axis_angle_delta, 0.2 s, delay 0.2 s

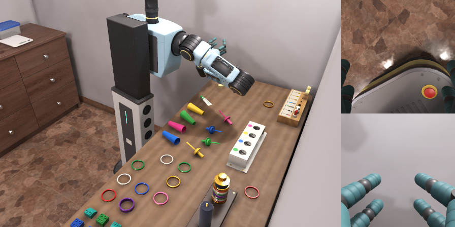R 440 -148 1045, 92 20 35, 20 -98 3, 39, tips 19 -28 131, 19 28 131, -19 28 131, -19 -27 131. L 144 252 429, -8 23 -97, 82 -54 -19, 112, tips 19 66 131, 19 -66 131, -19 -66 131, -19 66 131. Base. Camera -891 -974 1665, 60 54 -59, 67 -74 0

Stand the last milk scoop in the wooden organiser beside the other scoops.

right position: -0.3 -3.1 -9.7; rotation: 0.03 0.90 -0.44 20.9; gripper: 4.0; thumb: 0.0 0.0 0.0; index: 0.0 0.0 0.0; middle: 0.0 0.0 0.0; ring: 0.0 0.0 0.0
left position: 0.0 0.0 0.0
base: 0.0 0.0 0.0
